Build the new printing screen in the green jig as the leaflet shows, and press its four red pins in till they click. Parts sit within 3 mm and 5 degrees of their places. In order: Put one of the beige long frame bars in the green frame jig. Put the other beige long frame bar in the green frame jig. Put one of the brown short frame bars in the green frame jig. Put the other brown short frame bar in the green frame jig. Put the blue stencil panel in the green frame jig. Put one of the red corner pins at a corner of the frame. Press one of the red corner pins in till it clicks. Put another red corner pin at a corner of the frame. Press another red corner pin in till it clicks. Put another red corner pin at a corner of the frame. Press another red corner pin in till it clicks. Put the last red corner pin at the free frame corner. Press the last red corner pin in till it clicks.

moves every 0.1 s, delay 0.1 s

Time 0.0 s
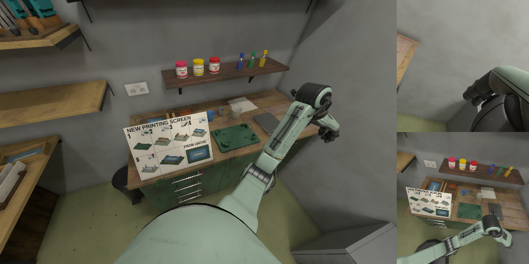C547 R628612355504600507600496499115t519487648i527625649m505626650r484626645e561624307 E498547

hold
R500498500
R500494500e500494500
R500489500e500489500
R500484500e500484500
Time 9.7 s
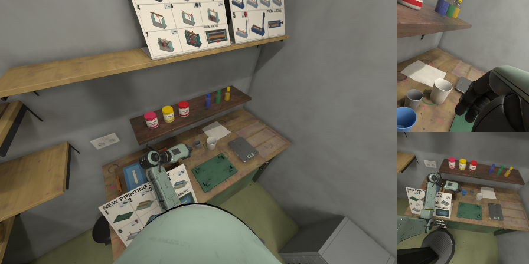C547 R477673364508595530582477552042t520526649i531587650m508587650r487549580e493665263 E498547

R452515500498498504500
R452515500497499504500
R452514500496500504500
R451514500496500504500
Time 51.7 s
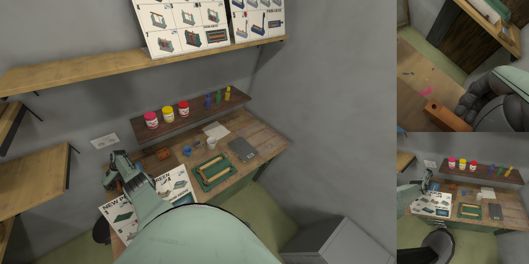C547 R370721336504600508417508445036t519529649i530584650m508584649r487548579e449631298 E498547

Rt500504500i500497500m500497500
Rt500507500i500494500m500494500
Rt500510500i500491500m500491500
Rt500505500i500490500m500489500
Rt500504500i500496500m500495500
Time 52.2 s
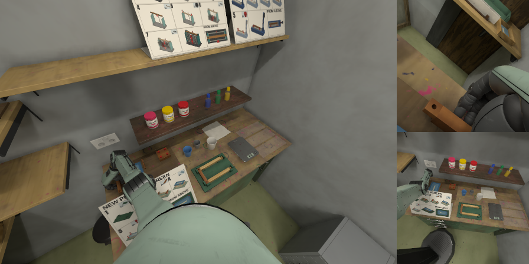C547 R370721336504600508417508445025t519535649i530579650m508579650r487548579e449631298 E498547

Rt500504500i500495500m500495500
Rt501508498i500498499m500498499
Rt502521493i499491497m499492496r500501497
Rt504532487i498487495m499487493r500500496
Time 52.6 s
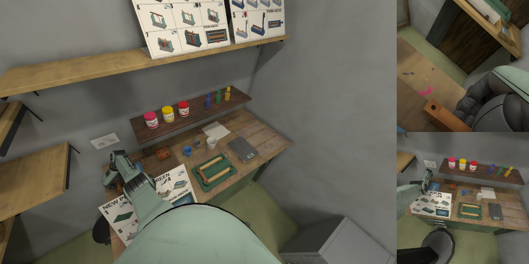C547 R370721336504600508417508445017t519537649i531574650m508573650r487548579e449631298 E498547

Rt503527490m499488494
R500497500i498486495m499486494r500500497
R500493500r500500497
R499487501500502499500t503525491r500500497
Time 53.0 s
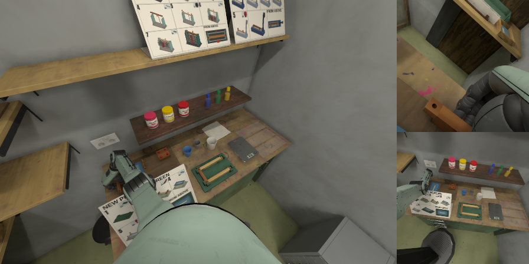C547 R370720336504600508417508445014t519540648i531574650m508573650r487548575e449631297 E498547

R497480503500505496500t503524491i498487496m499487495r500501497
R500476504501509494500r500501497
R507475506502512494500t502523492m499488495r500501497
R515476506502514494500t502522492i498488496r500501497
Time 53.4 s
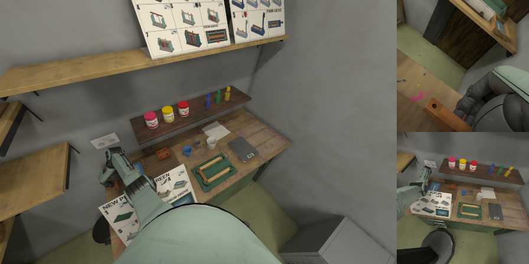C547 R370714337509599508415511449014t519540648i531574650m508573650r487549572e450634295 E498547

R522476507503515494500t502521493
R529479508504515495500t502520493i498489496m500489495r500501498
R535481508504516496500r500501499
R539483509504518496500
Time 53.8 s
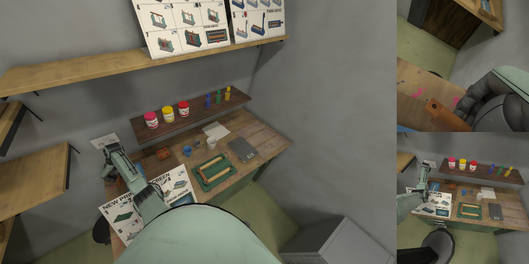C547 R379702341519598510406521472014t519540648i531573650m508573650r486551568e458643289 E498547

R541485510504519497500
R543486511504519498500
R545488511504518498500
R546490511504518499500
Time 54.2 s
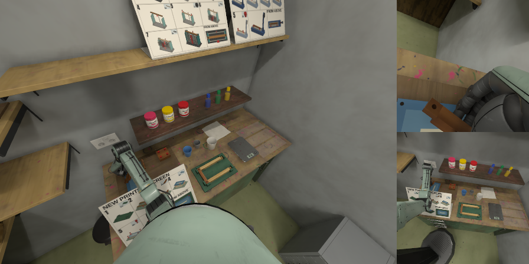C547 R397695345525596510403525501014t519540648i531573650m509573650r486551568e469652283 E498547

R546492511504519499500
R546493511504519500500
R546494511504518501500
R547494511504518501500
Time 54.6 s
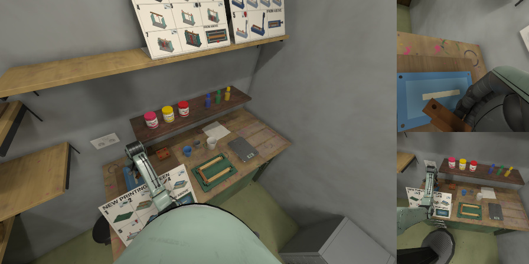C547 R417691350526596508407523530014t519540648i531573650m509573650r486551568e480658278 E498547

R547495512504519501500
R546497512504519501500
R545498512503518501500
R545498511503518501500
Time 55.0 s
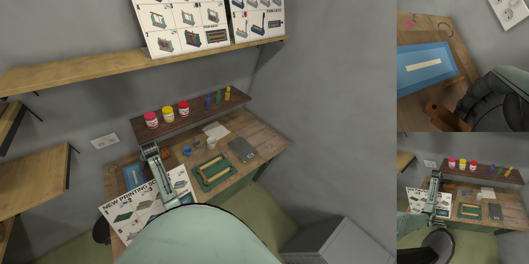C547 R437688356525597506419517556014t519540648i531573650m509573650r486551568e489662272 E498547

R546499511503519502500
R545499511503519502500
R545500512503518502500
R544501512503518502500
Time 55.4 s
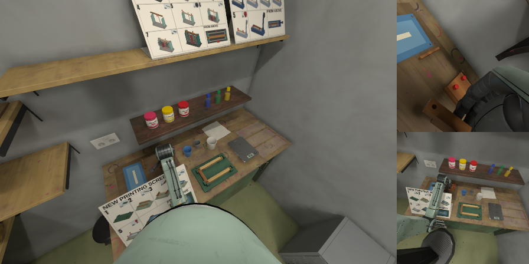C547 R457688361523597503438512577014t519540648i531573650m509573650r486551568e496664267 E498547

R544501511502519502500
R544502510502519502500
R544503511502519502500
R544503511502519502500
